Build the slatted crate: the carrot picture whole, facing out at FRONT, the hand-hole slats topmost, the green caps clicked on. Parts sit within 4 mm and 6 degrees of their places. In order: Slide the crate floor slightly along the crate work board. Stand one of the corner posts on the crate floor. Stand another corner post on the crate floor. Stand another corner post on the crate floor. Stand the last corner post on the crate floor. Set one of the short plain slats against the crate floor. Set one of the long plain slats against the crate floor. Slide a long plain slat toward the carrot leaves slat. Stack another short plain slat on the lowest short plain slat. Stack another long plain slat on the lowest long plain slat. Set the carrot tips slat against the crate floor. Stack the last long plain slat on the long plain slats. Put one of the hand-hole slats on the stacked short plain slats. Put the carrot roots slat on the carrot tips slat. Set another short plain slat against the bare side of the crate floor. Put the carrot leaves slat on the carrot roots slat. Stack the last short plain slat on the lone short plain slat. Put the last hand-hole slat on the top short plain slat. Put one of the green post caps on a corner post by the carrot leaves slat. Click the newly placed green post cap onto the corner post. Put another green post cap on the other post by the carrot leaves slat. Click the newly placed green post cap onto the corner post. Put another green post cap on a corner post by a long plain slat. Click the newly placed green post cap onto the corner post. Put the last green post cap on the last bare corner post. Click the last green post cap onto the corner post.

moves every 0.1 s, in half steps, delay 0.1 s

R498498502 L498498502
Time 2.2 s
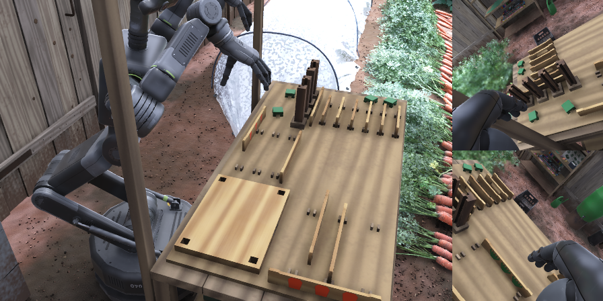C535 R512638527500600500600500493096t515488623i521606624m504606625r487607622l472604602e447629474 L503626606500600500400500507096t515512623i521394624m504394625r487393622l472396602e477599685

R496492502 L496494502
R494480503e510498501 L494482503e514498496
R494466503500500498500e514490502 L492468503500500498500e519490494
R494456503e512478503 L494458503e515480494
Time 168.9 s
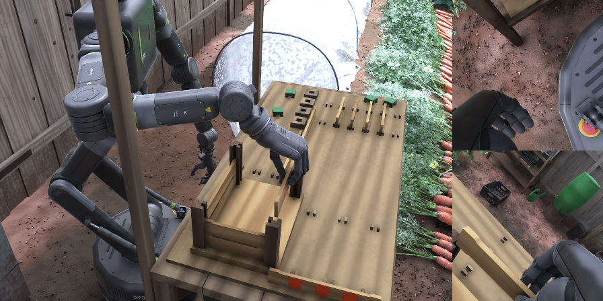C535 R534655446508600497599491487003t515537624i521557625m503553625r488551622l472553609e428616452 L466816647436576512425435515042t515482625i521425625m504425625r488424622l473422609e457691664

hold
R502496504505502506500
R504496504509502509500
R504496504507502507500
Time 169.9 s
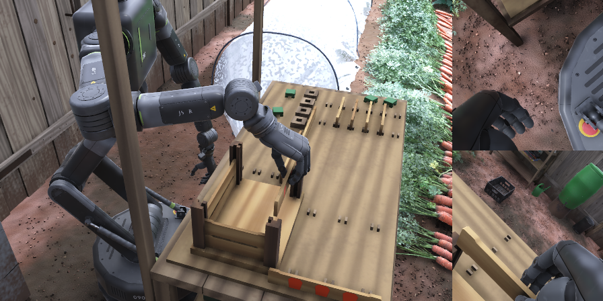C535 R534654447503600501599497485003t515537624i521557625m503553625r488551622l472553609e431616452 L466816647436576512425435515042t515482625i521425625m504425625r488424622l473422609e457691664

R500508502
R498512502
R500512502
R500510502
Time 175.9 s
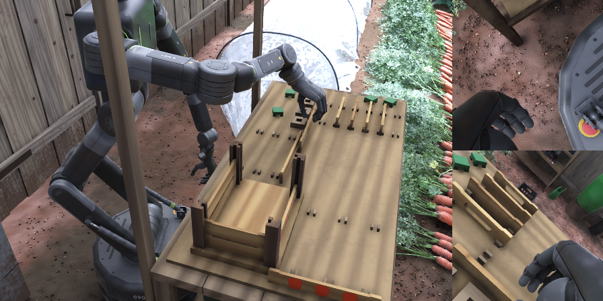C535 R567683559500600500598500479016t515531624i521562625m504563625r488563622l473565609e492625503 L466816647436576512425435515042t515482625i521425625m504425625r488424622l473422609e457691664

hold
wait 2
R498498496
R496496496
hold
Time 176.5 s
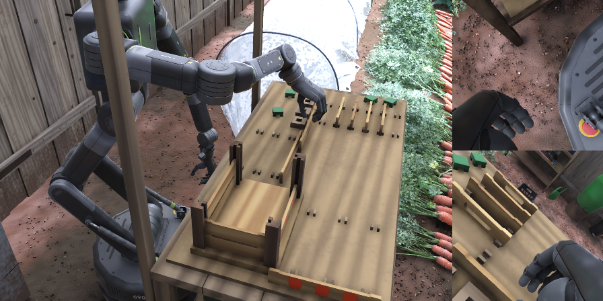C535 R567683559500600500598500479016t515531624i521562625m504563625r488563622l473565609e492625503 L466816647436576512425435515042t515482625i521425625m504425625r488424622l473422609e457691664

hold
hold
R500510498
R500522498
R498532498
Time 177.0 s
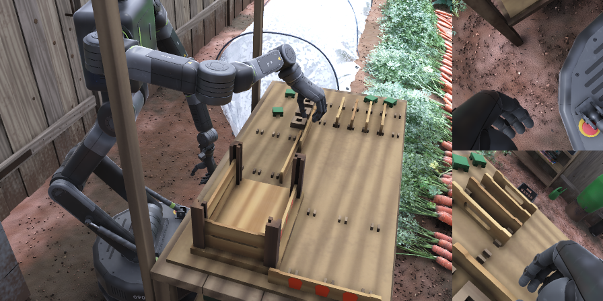C535 R567683559500600500598500479016t515531624i521562625m504563625r488563622l473565609e492626503 L466816647436576512425435515042t515482625i521425625m504425625r488424622l473422609e457691664

R498538498t500502500i500499500m500498500r500499500l500498500
R498532500t500504499m500499500
R498524500t500502500m500498500l500499500e500508504
R498510498t500504499i500498499l500499500
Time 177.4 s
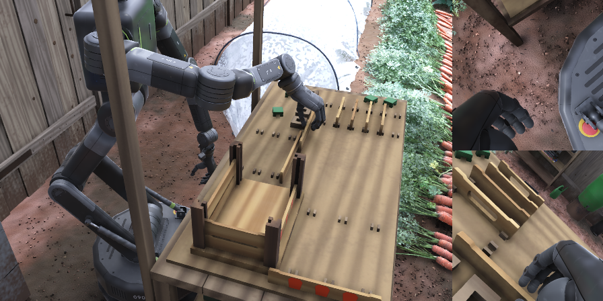C535 R567691559500600500598500480014t515533624i521562625m504561625r488562622l473564609e491630504 L466816647436576512425435515042t515482625i521425625m504425625r488424622l473422609e457691664

Rt500499500i500499500
hold
Rt500500501m500497500r500497500l500498500
Rt500503500i500496500m500495500r500495500l500496500
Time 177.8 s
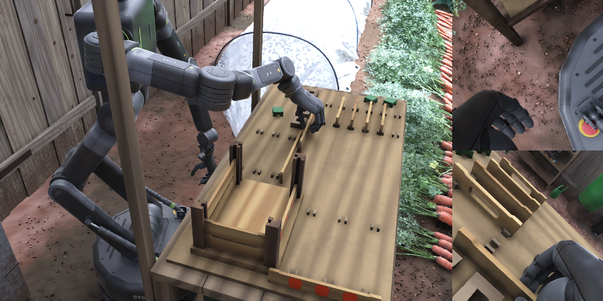C535 R567693559500600500598500479012t515534624i521560625m504560625r488562622l473563609e491630504 L466816647436576512425435515042t515482625i521425625m504425625r488424622l473422609e457691664

R498498500t500504500r500495500
Rt500505500i500495500m500495500r500495500l500496500
Rt500499500i501500500m500495500r500495500l500496500
Rt500501500i500499500m500497500r500494500l500496500
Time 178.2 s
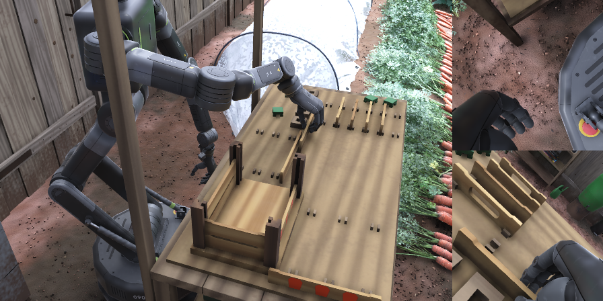C535 R567693559500600500598500479006t515536624i521558626m504556625r488556622l473559609e491630504 L466816647436576512425435515042t515482625i521425625m504425625r488424622l473422609e457691664

Rt501506498i500497499m500500499r500496500l500495500
Rt501513496i499494498m500499498
Rt501516494i499493497m500498498
Rt501514495m500497498r500497499
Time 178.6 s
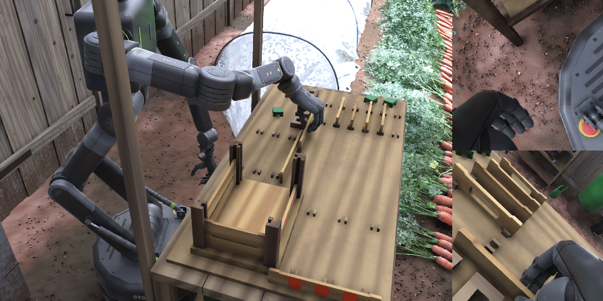C535 R567693559500600500598500479005t515536624i521557625m504555625r487552622l472553609e491630504 L466816647436576512425435515042t515482625i521425625m504425625r488424622l473422609e457691664

Ri500492497m500496498
Rr501496498
Rr501497499
R498494498
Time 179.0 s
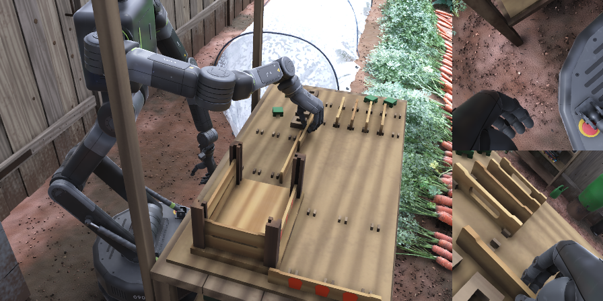C535 R567693559500600500598500480003t516538624i521557625m504554625r487551622l472553609e491630504 L466816647436576512425435515042t515482625i521425625m504425625r488424622l473422609e457691664

R498480498
R500462498
R500442500
R496428498
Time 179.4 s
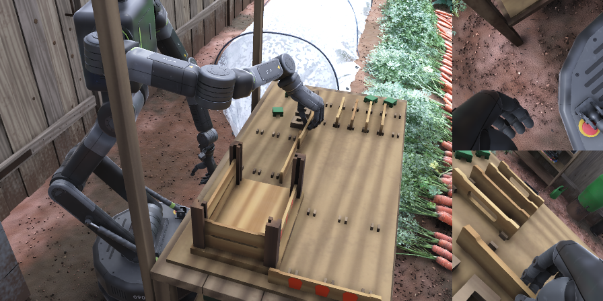C535 R567689559500600500598500480003t516537624i521557625m504554625r488551622l472553609e491628503 L466816647436576512425435515042t515482625i521425625m504425625r488424622l473422609e457691664

R493426493e501458490
R486436483
R470452463
R453468439t499513496m500497499
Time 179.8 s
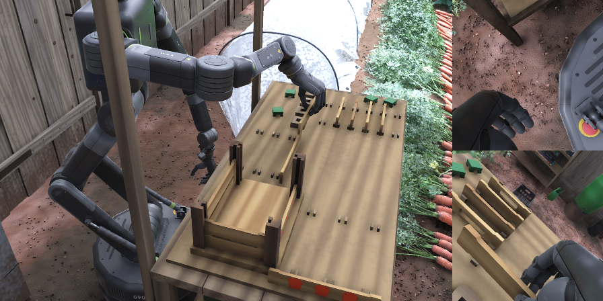C535 R565675557500600500598500480003t516537624i521557625m504554625r488550622l472553609e491620500 L466816647436576512425435515042t515482625i521425625m504425625r488424622l473422609e457691664

R438474416
R429472403500498500500e435484403
R424472398e423482402
R422472398498498500500e411486405
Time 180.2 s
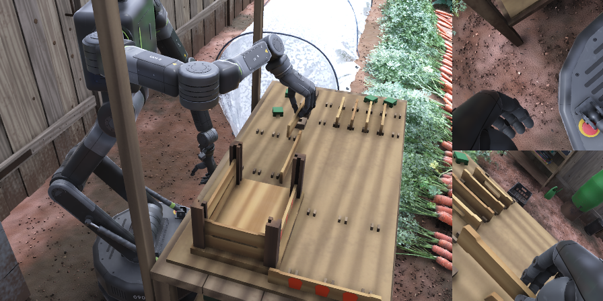C535 R553668541501600500598499480003t516537624i521557625m504554625r488550622l472553609e480618482 L466816647436576512425435515042t515482625i521425625m504425625r488424622l473422609e457691664

R422472398498498500500e404490414
R424472400e397490423
R424472400500498500500e388492430
R424472400
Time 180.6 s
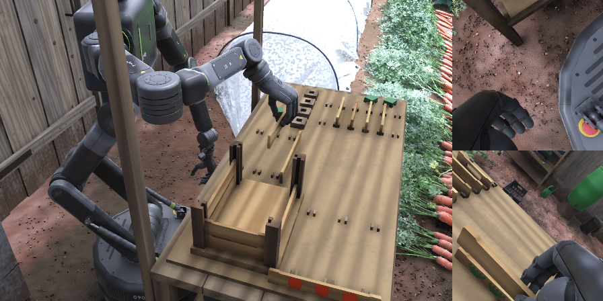C535 R537663519501600499598499481003t516537624i521557625m504554625r488550622l472553609e459615463 L466816647436576512425435515042t515482625i521425625m504425625r488424622l473422609e457691664

R424472400
R426472400498498500500
R426472400
R427472402
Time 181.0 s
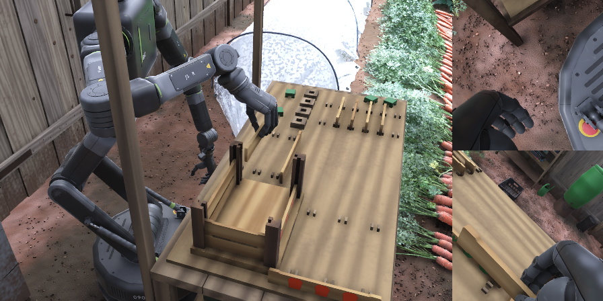C535 R520657496502600499598498482003t516537624i521557625m504554625r488550622l472553609e432615452 L466816647436576512425435515042t515482625i521425625m504425625r488424622l473422609e457691664

R427472402500498500500
R429472403
R436474413
R446480428498498500500
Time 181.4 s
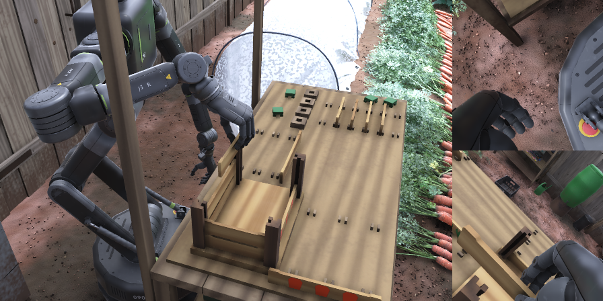C535 R503651474503600499599497483003t516537624i521557625m504554625r488550622l472553609e406617451 L466816647436576512425435515042t515482625i521425625m504425625r488424622l473422609e457691664

R462494446t498513495r500497498
R476510466e466510506
R490524485e480508504
R500528496e490502501
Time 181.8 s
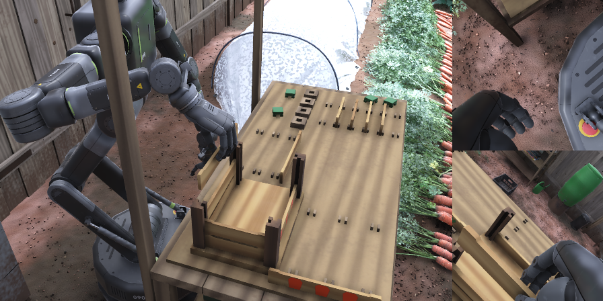C535 R494650462503600499599497484003t515537624i521557625m504554625r487550622l472553609e393619454 L466816647436576512425435515042t515482625i521425625m504425625r488424622l473422609e457691664

R502520502e496502500
R502506502
hold
hold
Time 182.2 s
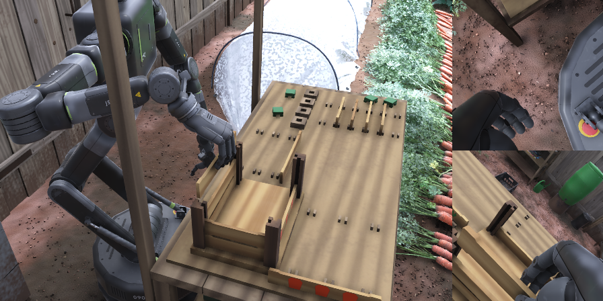C535 R493654461503600498599497484003t515537624i521557625m504554625r487550621l472553609e392619454 L466816647436576512425435515042t515482625i521425625m504425625r488424622l473422609e457691664

hold
hold
R505498506
R507498505
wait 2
